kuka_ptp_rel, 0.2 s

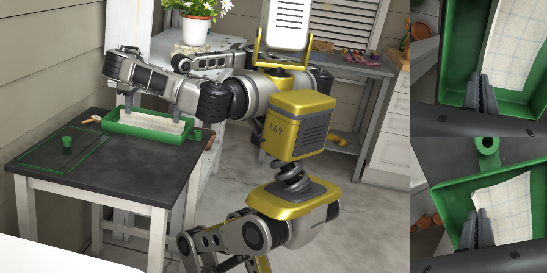R joints 93 2 -94 84 93 -86 43, 406 69 46, 0 0 -100, -63 78 0, 2. L joints 98 30 -105 70 -79 82 -102, 551 188 45, 0 0 -100, -63 77 0, 2. Torso joints 227. Base. Camera -690 873 609, 69 -60 -41, -61 -78 12

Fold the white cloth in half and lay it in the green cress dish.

R: PTP_REL {A1 -0.75, A2 0.85, A3 -0.48, A4 -0.11, A5 -0.60, A6 0.58, A7 -1.44}
R: GRIP(26.0)
L: PTP_REL {A1 -1.10, A2 -1.72, A3 -0.03, A4 -2.36, A5 -0.02, A6 -0.34, A7 -0.49}
L: GRIP(26.0)
